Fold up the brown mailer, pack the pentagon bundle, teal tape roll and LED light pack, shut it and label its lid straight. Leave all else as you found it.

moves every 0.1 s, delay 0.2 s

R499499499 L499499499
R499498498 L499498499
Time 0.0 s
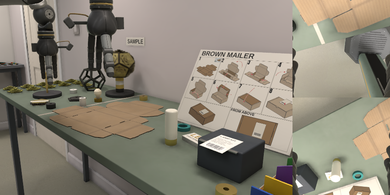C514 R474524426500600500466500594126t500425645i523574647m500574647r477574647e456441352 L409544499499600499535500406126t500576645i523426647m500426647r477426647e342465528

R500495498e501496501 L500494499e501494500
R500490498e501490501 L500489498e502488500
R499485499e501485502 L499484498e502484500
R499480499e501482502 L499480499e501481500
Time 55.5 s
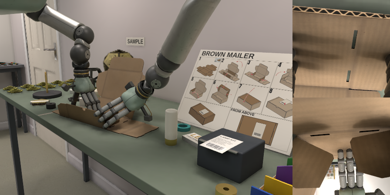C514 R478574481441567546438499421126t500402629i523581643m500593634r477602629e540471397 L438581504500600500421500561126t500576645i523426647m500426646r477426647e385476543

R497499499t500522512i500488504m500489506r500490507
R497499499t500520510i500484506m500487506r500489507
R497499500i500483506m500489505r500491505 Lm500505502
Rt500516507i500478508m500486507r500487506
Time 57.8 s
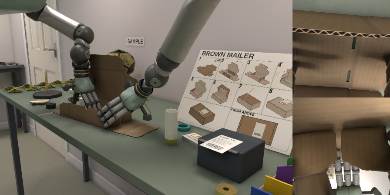C514 R477573479441567545439499421126t500422643i523572647m500571646r477572645e540470396 L438581504500600500421500561126t500576645i523426646m500426647r477426647e385476543

Ri500501499r500496501 Li500504502
Rt500504501m500484504
hold
L497510500
L497506500t500487504r500504502
L497501500
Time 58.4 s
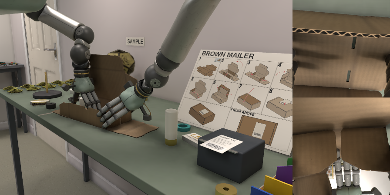C514 R477573479441567545439499421126t500422642i523576646m500571646r477571645e540471396 L438581504500600500421500561126t500576645i523426646m500426646r477426646e385476543

L497496500
L498493500m500505502
L498494499t500495502i500501501m500502501r500501501
Lt500506498i500498499m500497499r500498499
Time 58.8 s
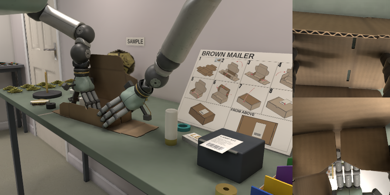C514 R477573480441567545439499421126t500422642i523576646m500570646r477570645e540471396 L437579504499600500421499561120t500567648i523429648m500429648r477428648e385476544

Lt500510497i500497499r500497499
Rt500505502 Lt500510497
R499501500r500497500 Lt500507497m500498499
hold
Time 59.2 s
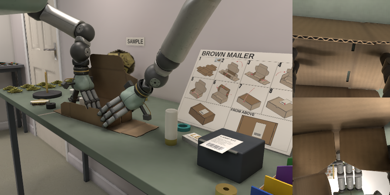C514 R477573480441567545438499421126t500421641i523576646m500569647r477569646e540471396 L437578504499600501421498561125t500570647i523427647m500428647r477427647e385475544

Rt500505502 L498499500t500502499
Rm500486503
L498500500
hold
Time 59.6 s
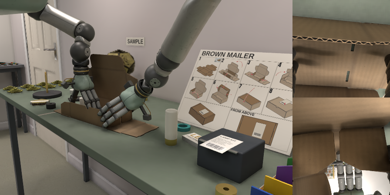C514 R477573480441567545438499421126t500420641i523576646m500568647r477569645e540471396 L437578504498600501421498561126t500575645i523426647m500426647r477426647e385475544

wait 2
L499504500
L499508500
L499510499e502502498
L499509499
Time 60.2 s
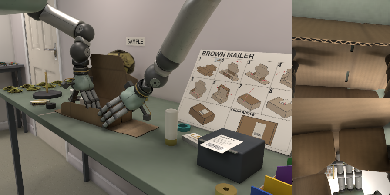C514 R477574480441567545438499421126t500420641i523576646m500568647r477568645e540471396 L437579504498600501421498561126t500576645i523426647m500426647r477426647e385476544

L499509500
Lr500500499
Rt500505502m500486503r500498500
Rr500497500 Li500500499
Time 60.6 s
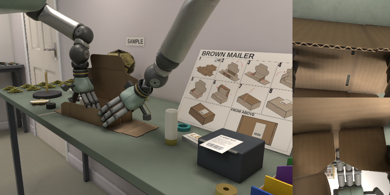C514 R477574480441567545438499421126t500420641i523576646m500567647r477568645e540470397 L437580504500600500421500561126t500576645i523426647m500426647r477426647e384476544

Rt500509504m500496500r500491501
Rt500511505m500490502r500487503 Lt500498501
hold
hold
